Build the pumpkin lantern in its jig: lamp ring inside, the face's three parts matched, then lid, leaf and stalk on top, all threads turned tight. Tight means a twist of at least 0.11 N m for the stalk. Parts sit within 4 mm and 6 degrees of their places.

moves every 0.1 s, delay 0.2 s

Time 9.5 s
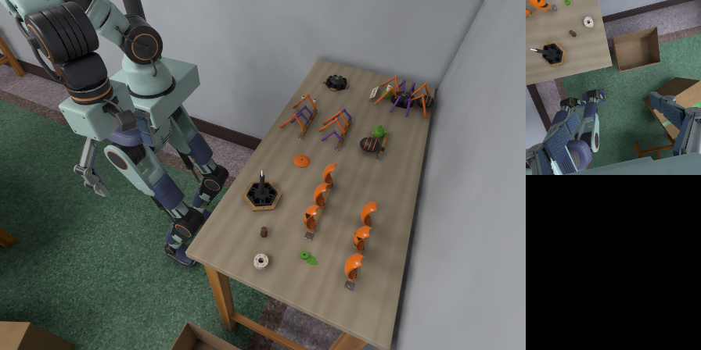C550 R433619355500600499464499407138e372534417

hold
B500499500
B500495499
B499490499
B498485498
B498481498
B498477498
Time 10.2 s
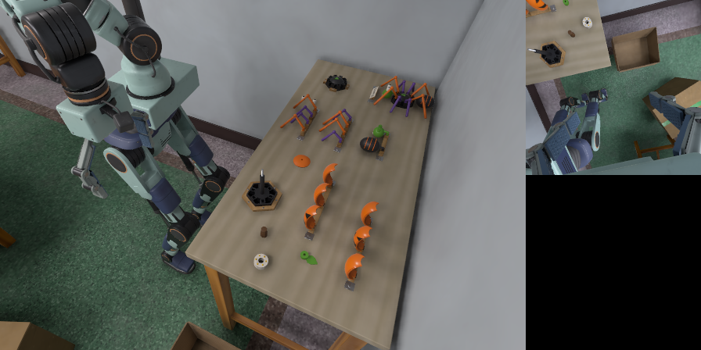C550 R432619353500600499464499407138e370534414

B497473497
B497469496
B497467496
B497465496
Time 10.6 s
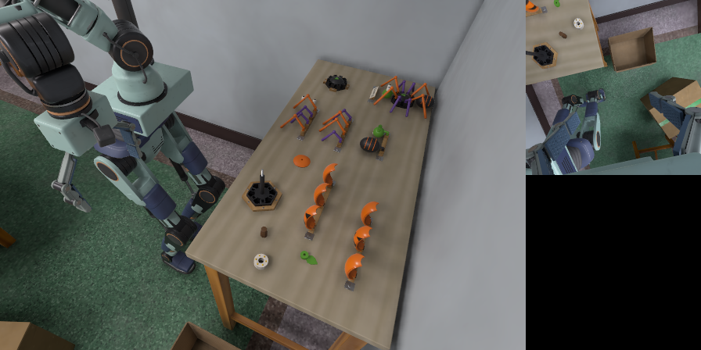C550 R426619343500600499463499407138e364534404

B496464496
B496463496
B496463496
B496463496
